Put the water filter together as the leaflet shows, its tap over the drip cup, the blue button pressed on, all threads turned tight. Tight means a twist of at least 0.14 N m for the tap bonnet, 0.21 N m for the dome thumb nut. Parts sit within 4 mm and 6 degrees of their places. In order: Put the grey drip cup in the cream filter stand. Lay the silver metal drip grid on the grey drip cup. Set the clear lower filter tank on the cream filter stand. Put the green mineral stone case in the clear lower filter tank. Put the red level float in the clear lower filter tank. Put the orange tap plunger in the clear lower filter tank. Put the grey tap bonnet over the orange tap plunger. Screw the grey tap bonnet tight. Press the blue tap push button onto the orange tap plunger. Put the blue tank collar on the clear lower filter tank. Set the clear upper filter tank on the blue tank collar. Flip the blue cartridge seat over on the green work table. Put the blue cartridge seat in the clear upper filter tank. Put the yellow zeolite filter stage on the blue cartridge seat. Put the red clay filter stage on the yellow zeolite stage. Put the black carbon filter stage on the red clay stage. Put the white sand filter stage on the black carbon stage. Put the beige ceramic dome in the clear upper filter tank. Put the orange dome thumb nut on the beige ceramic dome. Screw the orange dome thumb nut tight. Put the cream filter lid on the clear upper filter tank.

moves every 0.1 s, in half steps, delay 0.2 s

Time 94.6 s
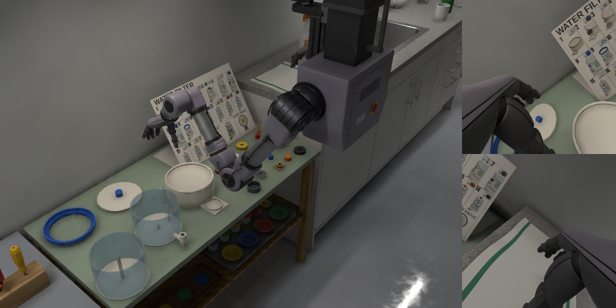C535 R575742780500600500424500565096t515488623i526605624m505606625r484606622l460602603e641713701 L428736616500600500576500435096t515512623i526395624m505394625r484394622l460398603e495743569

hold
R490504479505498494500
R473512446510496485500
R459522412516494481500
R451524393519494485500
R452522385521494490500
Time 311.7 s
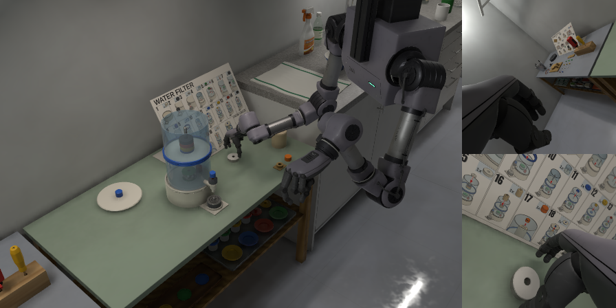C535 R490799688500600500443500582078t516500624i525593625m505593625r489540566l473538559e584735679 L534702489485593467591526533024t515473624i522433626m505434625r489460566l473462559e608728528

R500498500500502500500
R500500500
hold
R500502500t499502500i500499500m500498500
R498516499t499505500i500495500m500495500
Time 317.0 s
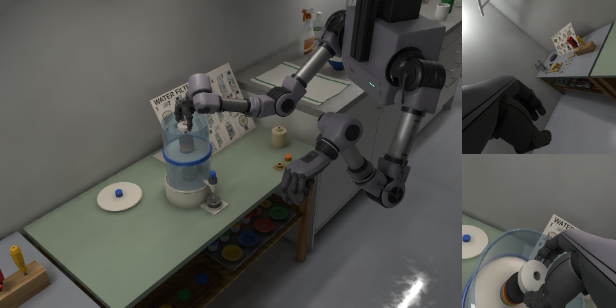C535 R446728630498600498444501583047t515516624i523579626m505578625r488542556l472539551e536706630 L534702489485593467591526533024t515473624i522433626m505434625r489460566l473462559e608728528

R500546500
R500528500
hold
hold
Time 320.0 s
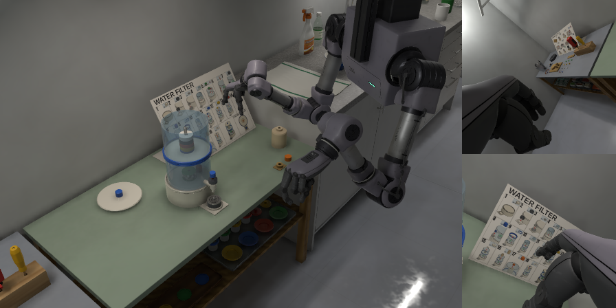C535 R493735674491600502438493578092t515493624i525597627m505602625r489540566l473537559e575735664 L534702489485593467591526533024t515473624i522433626m505434625r489460566l473462559e608728528

R584562573502504492500
R583562570502504492500
R584566573502504492500
R581566571501504494500
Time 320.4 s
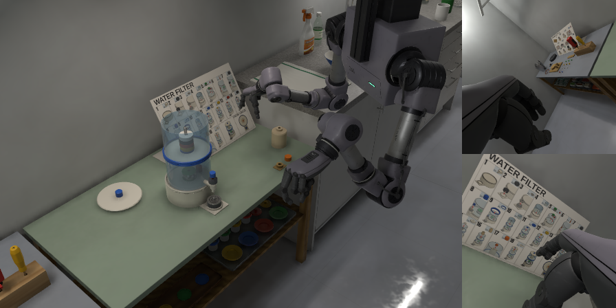C535 R511748689495600504440494580092t515493624i525597627m505602625r489540566l473537559e597733689 L534702489485593467591526533024t515473624i522433626m505434625r489460566l473462559e608728528

R581566571500504496500
R581570571497504496500
R580572569496504498500
R573572563494504499500
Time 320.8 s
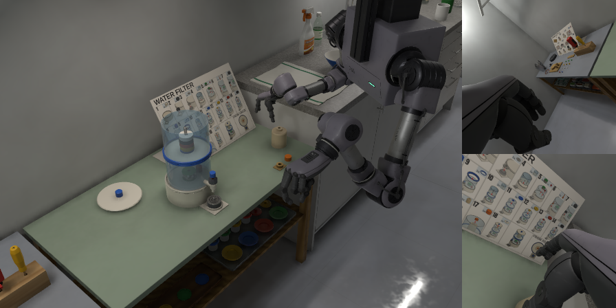C535 R528762704500600505442496581092t515493624i525597627m505602625r489540566l473537559e615717715 L534702489485593467591526533024t515473624i522433626m505434625r489460566l473462559e608728528

R562568551494502499500
R540558536496502500500
R523548521
R510528507497500501500
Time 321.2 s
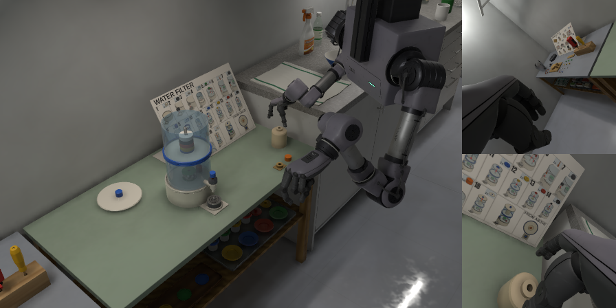C535 R542776716501600501443500582092t515493624i525597627m505602625r489540566l473537559e623699730 L534702489485593467591526533024t515473624i522433626m505434625r489460566l473462559e608728528

R502510501
R499500502500500500500
hold
R500504500t500501500i501505498m500498500
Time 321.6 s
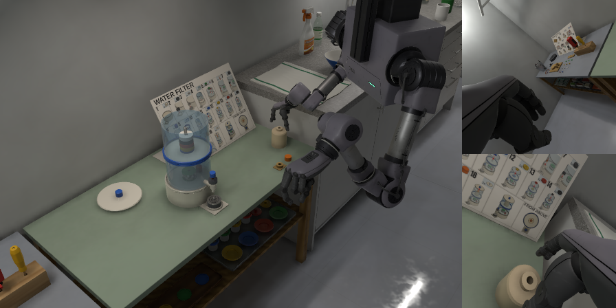C535 R543781717500600499444500583092t515493624i525597627m505602625r489540566l473537559e626698729 L534702489485593467591526533024t515473624i522433626m505434625r489460566l473462559e608728528

R500526500t500504500i500502498m500495500
R498550499t500507500i500498499m500492500
R499556497t500509499i500495498m500490500
R499546497t500510500m500490500
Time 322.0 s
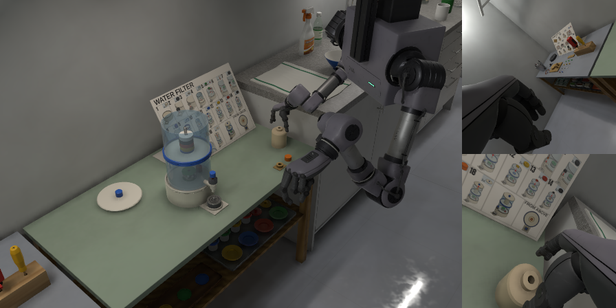C535 R543785717500600500444500583087t515495625i525596627m505598625r489540566l473537559e626700727 L534702490485593467591526533024t515473624i522433626m505434625r489460566l473462559e608728528

R499526502t500504500m500495500
R500510500t500504500i500500499m500496500
Ri500496500m500500501
Rt500508500i500495501m500496500
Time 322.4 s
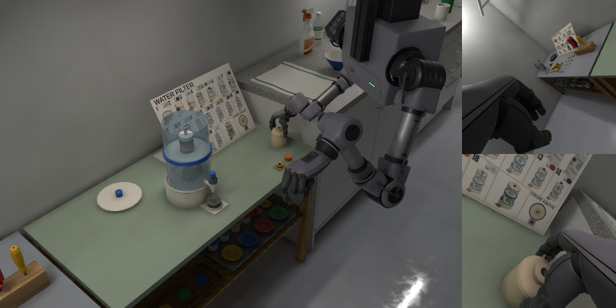C535 R543793717500600500444500583071t515504624i525591625m505589625r489540566l473537559e628708719 L534702489485593467591526533024t515473624i522433626m505434625r489460566l473462559e608728528

Rt501525498i499487500m500487498r500500497l500501498
Rt502539493i499481499m500479495l500500497
Rt502534495i499484499m500482497r500500497
Rt502529496i499485499m500484497r500500497l500500498
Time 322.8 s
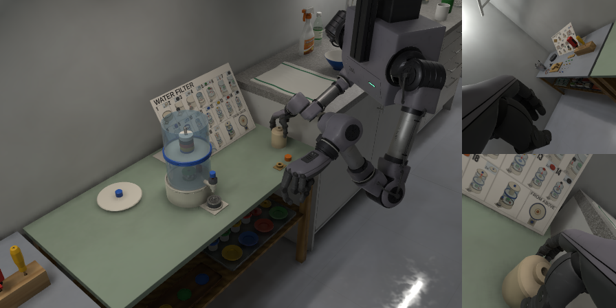C535 R543793717500600500444500583065t515508624i524587626m505588625r489540564l473538558e628708719 L534702489485593467591526533024t515473624i522433626m505434625r489460566l473462559e608728528

R500494500t503527496i499486499l500500498
R494468495t503532495i499484499m500481497r500500497l500500498
R482438487503496499500t503533495i499483499r500500497l500500498
R458414472505492498500t503534494l500501498
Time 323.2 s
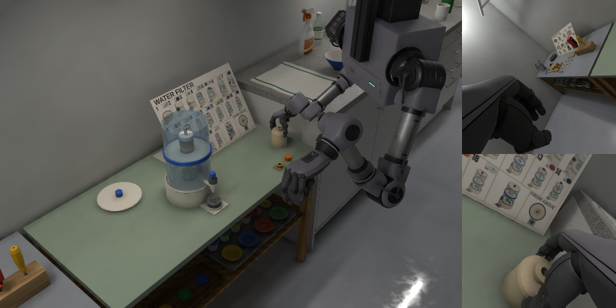C535 R543792717500600500444500583064t515508624i524587626m505587625r489540561l473538555e628708719 L534702489485593467591526533024t515473624i522433626m505434625r489460566l473462559e608728528

R439406456505488498500r500501497l500501498
R425406445505486498500
R418410441504484497500
R417414443501484498500r500501499l500501499
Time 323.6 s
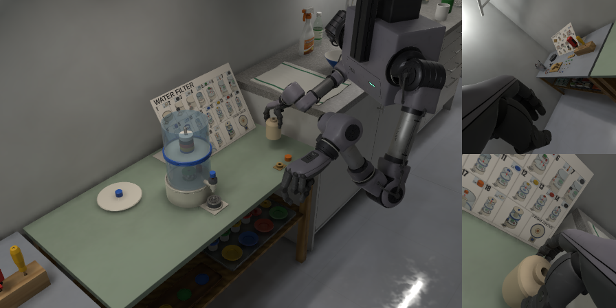C535 R534774710501600503439498579064t515508625i524586626m505587625r488541557l473538553e623706724 L534702489485593467591526533024t515473624i522433626m505434625r489460566l473462559e608728528

R416416445500484500500
R416416445499482502500
R415416442496480503500
R416416445496478503500
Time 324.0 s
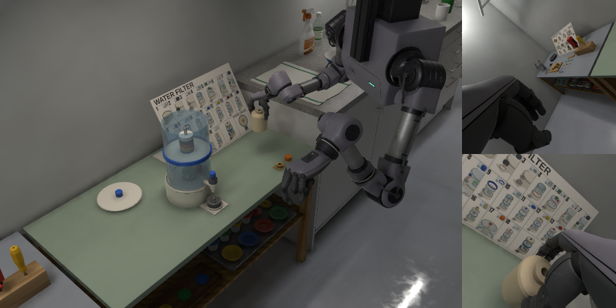C535 R517757699501600504430498572064t515508625i524586626m505587625r488542556l472539552e609716718 L534702489485593467591526533024t515473624i522433626m505434625r489460566l473462559e608728529

R418418446496478504500
R418416446496476507500
R418414444498474508500
R418410444498474508500
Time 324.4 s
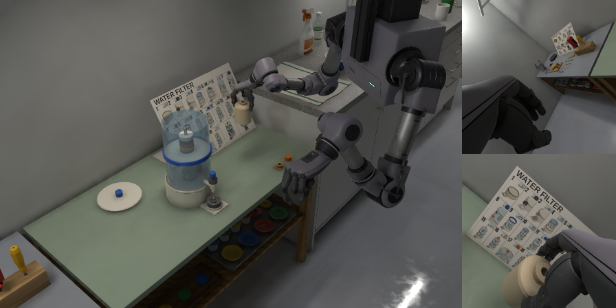C535 R499740687499600501420498560064t515508625i524586626m505587625r488542556l472539552e589726707 L534702489485593467591526533024t515473624i522433626m505434625r489460566l473462559e608728529

R423410444501474507500
R426410443503474508500
R425410440503474508500
R425414436501476507500
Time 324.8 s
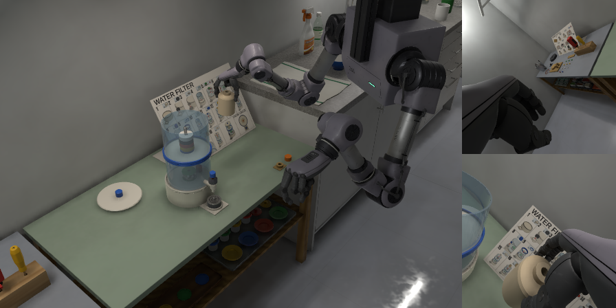C535 R483721676493600500410494544064t515508625i524586626m505587625r488542556l472539552e568729691 L534702489485593467591526533024t515473624i522433626m505434625r489460566l473462559e608728529

R421418429502478505500
R418432419499484502500
R418448413499490497500
R420468400499496493500
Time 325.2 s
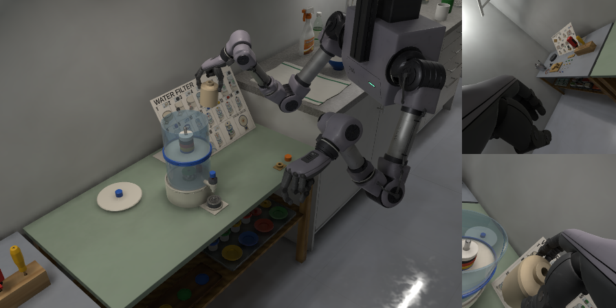C535 R467705662490599500405490528064t515508625i524586626m505587625r488542556l472539552e546723669 L534702489485593467591526533024t515473624i522433626m505434625r489460566l473462559e608728529

R427488395498500490500
R440506396500502491500
R454518408502504492500
R473528433501504494500
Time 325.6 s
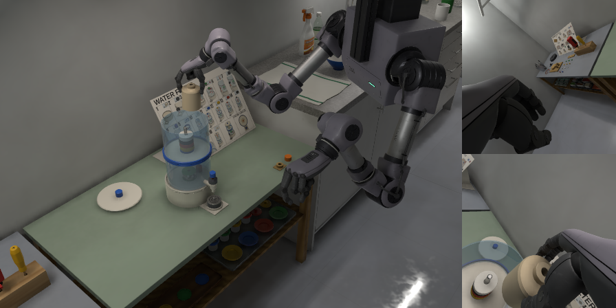C535 R451699642496600498403497526064t515508625i524586626m505587625r488542556l472539552e534711645 L534702489485593467591526533024t515473624i522433626m505434625r489460566l473462559e608728529

R485536459500502496500t504534494m500481496r500501500l500501499
R493544483
R498546495
R502530501
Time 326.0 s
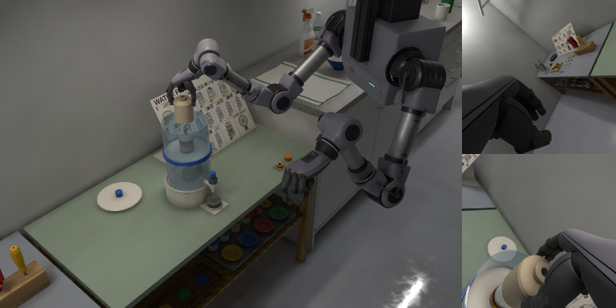C535 R446705629501600500404501527064t515508625i524586626m505587625r488543556l472540551e533705634 L534702489485593467591526533024t515473624i522433626m505434625r489460566l473462559e608728529

hold
hold
hold
R499508502
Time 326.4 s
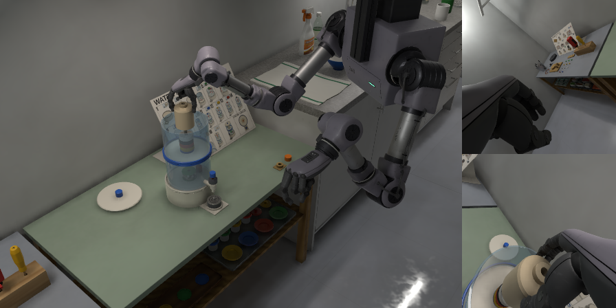C535 R446710629500600500404500527064t516508625i524586626m505587625r488543556l472540551e535708635 L534702489485593467591526533024t515473624i522433626m505434625r489460566l473462559e608728528

R499514502
R499516502
R497520501
R498544499
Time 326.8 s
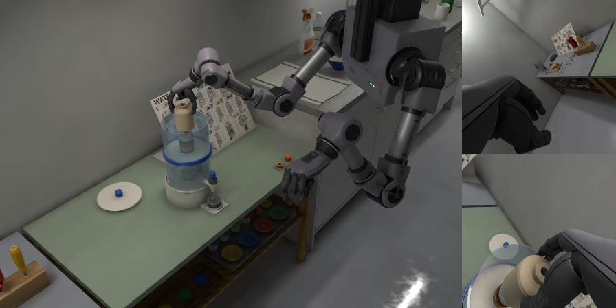C535 R446712629500600500404500527064t516508625i524586626m505587625r488543556l472540551e536708635 L534702489485593467591526533024t515473624i522433626m505434625r489460566l473462559e608728528

R500572500501500498500
R502594501
R502594501
R500580500
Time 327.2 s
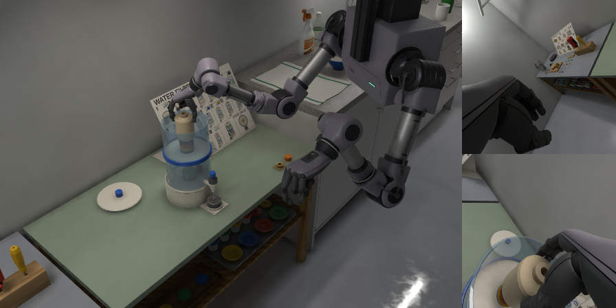C535 R446723630501600500404501527064t516508625i524586626m505587625r488543556l472540551e538712636 L534702489485593467591526533024t515473624i522433626m505434625r489460566l473462559e608728528

R500558500
R498528499
R500510500
hold
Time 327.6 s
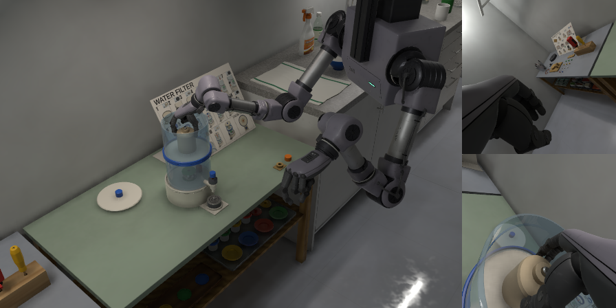C535 R446738630501600500404501527064t516508625i524586626m505587625r488543556l472540551e544717639 L534702489485593467591526533024t515473624i522433626m505434625r489460566l473462559e608728528

hold
Rt501526497i499488500m500486498
R500500500t500509500i500496500m500495500
Rt500499500i500501500m500501500
R500498500
R500496500i500501500m500501500
R500486500t501500500i500501500
R500460500t500498500i500503500m500503500
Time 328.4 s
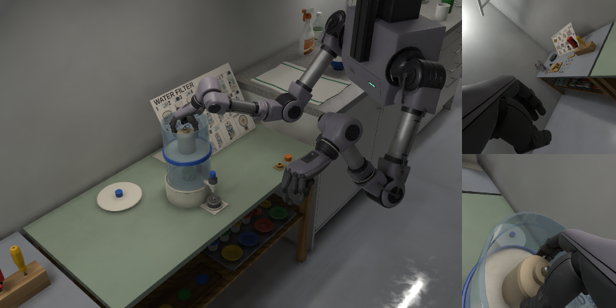C535 R446739630501600500404501527068t516505625i524588626m505588625r488543556l472540551e544717639 L534702489485593467591526533024t515473624i522433626m505434625r489460566l473462559e608728528

R498434499t500492500i501507500m500507500r500499503l500499502
R498420499m500507500r500499505l500499504
R502422501500502500500t499496500i500503500m500503500r500499505l500499504
R510438512500504500500r500499505l500499505
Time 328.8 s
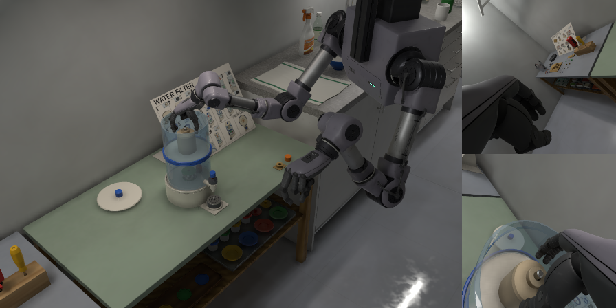C535 R446731630501600500404501527074t516503625i525592626m505592626r488543557l472540551e542715638 L534702489485593467591526533024t515473624i522433626m505434625r489460566l473462559e608728528

R523452525499510502500i500499500r500499505l500499504
R550464552499520506500t500501500r500499504l500499504
R578478572498526508500
R598498582499528506500r500499501
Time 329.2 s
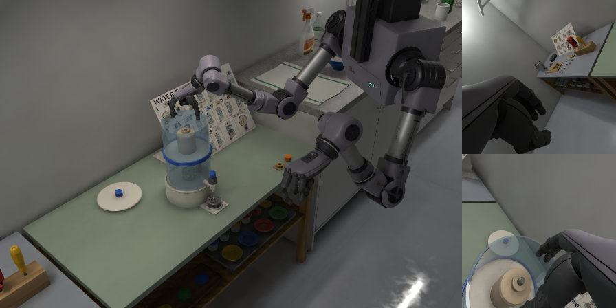C535 R448718632500600499405500531082t515498625i525595626m505595626r489541563l473538557e539712637 L534702489485593467591526533024t515473624i522433626m505434625r489460566l473462559e608728528

R604516579499524506500
R606538570500516504500
R603554562
R602570555501498498500
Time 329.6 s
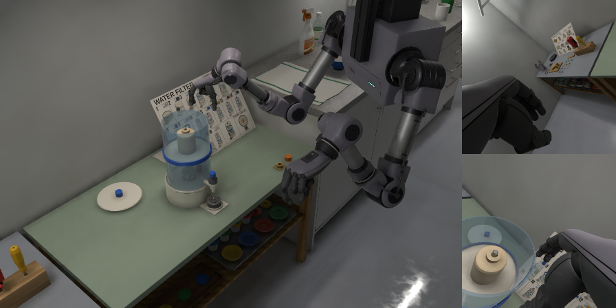C535 R466716647493600499412495547080t515499625i525594626m505595626r489540566l473538559e551723643 L534702489485593467591526533024t515473624i522433626m505434625r489460566l473462559e608728528

R597576548501494498500
R594582545504492497500
R595584543504492497500
R591584541502492496500
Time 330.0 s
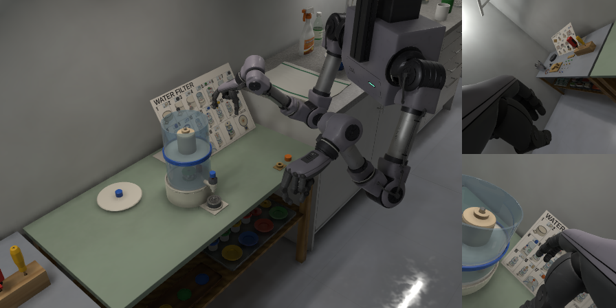C535 R486729658492600499412494548080t515499625i525594626m505595626r489540566l473538559e573734654 L534702489485593467591526533024t515473624i522433626m505434625r489460566l473462559e608728528

R590586540502494496500
R590584540502496496500
R590586538502496496500
R591588541
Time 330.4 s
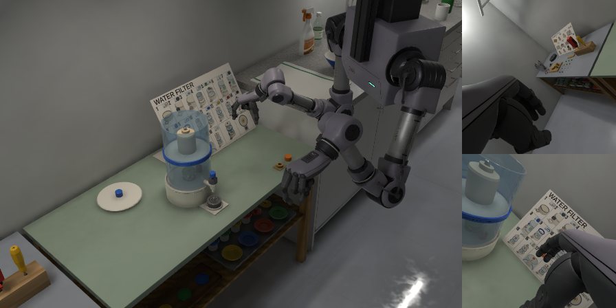C535 R506746667494600501410495543080t515499625i525594626m505595626r489540566l473538559e602736669 L534702489485593467591526533024t515473624i522433626m505434625r489460566l473462559e608728528

R589586542501496498500
R590588540499494497500
R590590538499490497500
R585590536499488497500
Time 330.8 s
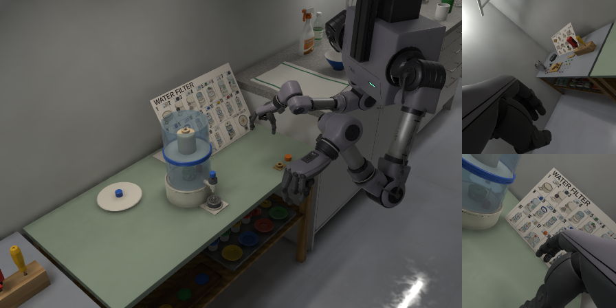C535 R524764675496600502409496540080t515499625i525594626m505595626r489540566l473538559e628727682 L534702489485593467591526533024t515473624i522433626m505434625r489460566l473462559e608728528

R583594535500486496500
R571590528499488497500
R558586522497490496500
R538572514497492496500
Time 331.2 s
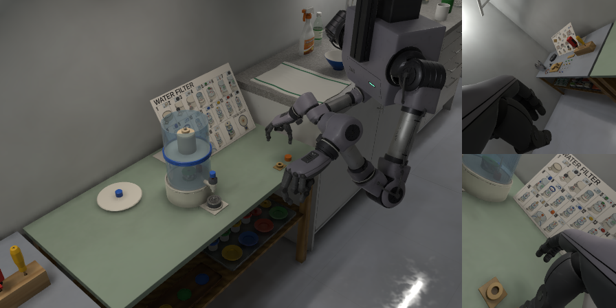C535 R543783683499600501406498533080t515499625i525594626m505595626r489540566l473538559e643714694 L534702489485593467591526533024t515473624i522433626m505434625r489460566l473462559e608728528

R518556509
R505530503
hold
hold
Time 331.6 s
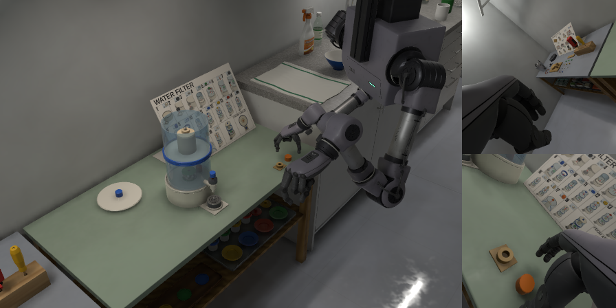C535 R551798686501600500404501527080t515499625i525594626m505595626r489540566l473538559e644712697 L534702489485593467591526533024t515473624i522433626m505434625r489460566l473462559e608728528

hold
hold
hold
R500516500t500502500i500498500m500497500
R500532500t500506500i499494500m500493500
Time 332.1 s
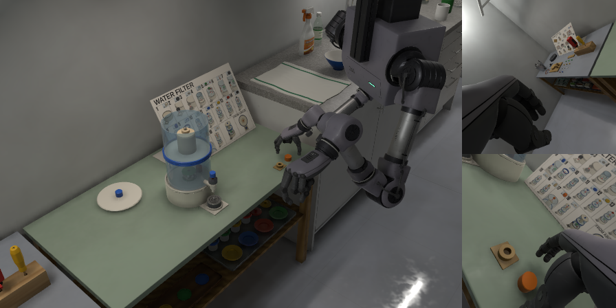C535 R552800686501600500404501527080t515499625i525594626m505595626r489540566l473538559e644712696 L534702489485593467591526533024t515473624i522433626m505434625r489460566l473462559e608728528

R498536499t500509500i499491500m500491500
R500526500t500510500i499490500m500489500
R500514500t500510500i499489500m500489500
R502506501t500510500i499489500m500489500
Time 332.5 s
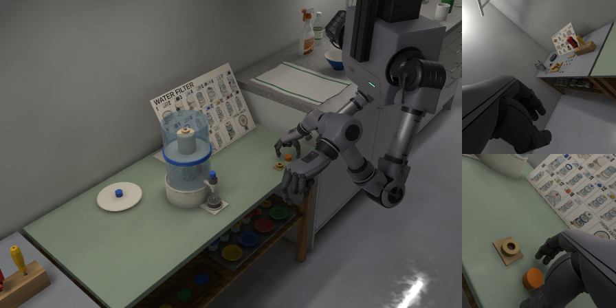C535 R551805686501600500404501527066t515506625i524587626m505587626r489540566l473538559e642714695 L534702489485593467591526533024t515473624i522433626m505434625r489460566l473462559e608728528

Rt500510500i499489500m500489500
Rt500509500i499489500m500489500
Rt500510500i499494500m500494500
Rt500500499m500498499
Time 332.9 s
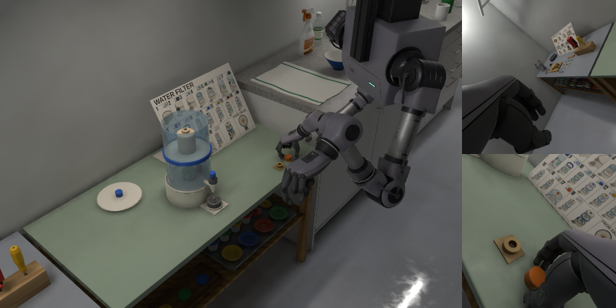C535 R552806686501600500404501528040t515518625i523573626m505573626r489540566l473538559e642715695 L534702489485593467591526533024t515473624i522433626m505434625r489460566l473462559e608728528

Rt501513497i499491498m500492497r500500499l500500499
Rt500501500i500498500m500498500r500500501l500500501
Rt500504499i500497499m500499500r500501500l500499500
Rt501515496i499492497m500495498r500501498l500500499
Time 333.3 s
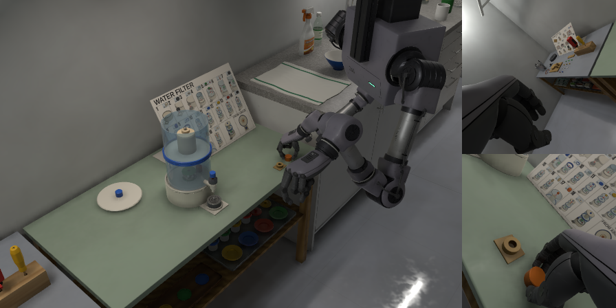C535 R552806686501600500404501527026t515526624i522566625m505566624r489540566l473538559e642715695 L534702489485593467591526533024t515473624i522433626m505434625r489460566l473462559e608728528

Rt502526491i499486495m500489495r500500497l500500497
Rt502522493i499488496m500491496r500500497
Rt503521494i499487497m500490497r500500497l500500498
Rt503520494m500491497r500500497l500500498
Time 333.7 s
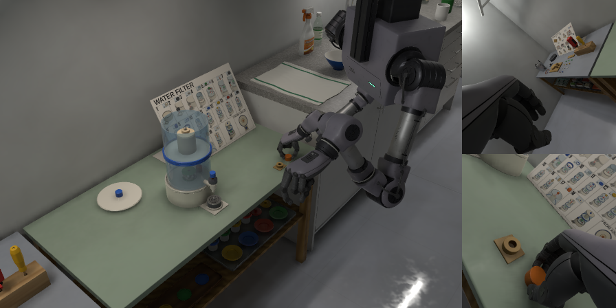C535 R552806686501600500404501527023t514528623i522566625m505565624r489540564l473538557e642715695 L534702489485593467591526533024t515473624i522433626m505434625r489460566l473462559e608728528

Rt503512497i499491498m500495498r500500497l500500498
Rt502509498i499494498m500497499r500500497l500500498
R498494499t502508498l500501498
R493464496502498501500t502512497i499492498m500496499r500501497l500501498
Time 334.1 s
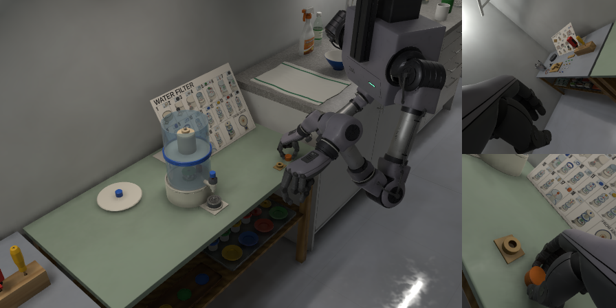C535 R552806686501600500404501527023t515527624i522566625m505565624r489541560l473538555e642715695 L534702489485593467591526533024t515473624i522433626m505434625r489460566l473462559e608728528

R481428493502496501500l500501498
R463404484504492502500t501514497i499491498m500494498l500501498
R442394473504488500500t501515497i499490498r500501499
R428398464505482498500t502517496i499489497m500493498l500501499
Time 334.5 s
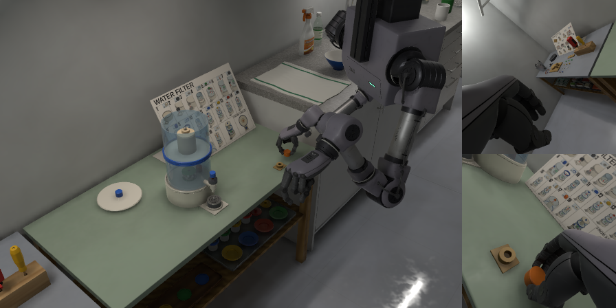C535 R549797685500600501403500526024t515527624i522566625m505565624r488541557l473539552e643713696 L534702489485593467591526533024t515473624i522433626m505434625r489460566l473462559e608728528

R420400458505476498500t502518495m500492497r500501499
R418404455504474500500
R417406452503472499500
R415410451503468499500
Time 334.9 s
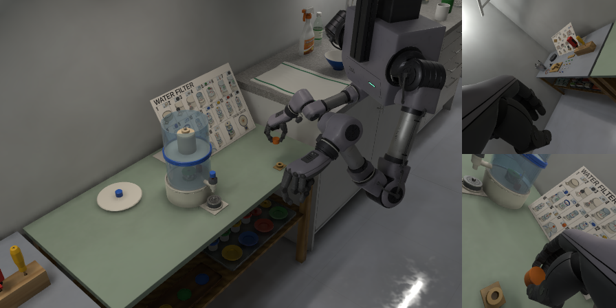C535 R534776678500600504401500512023t515527624i522565625m505564625r488543556l472540551e638717696 L534702489485593467591526533024t515473624i522433626m505434625r489460566l473462559e608728528

R414410453503466499500t502514496i499491497m500495498
R412410452502466501500
R412408452502466501500
R412410452503466499500i499491498
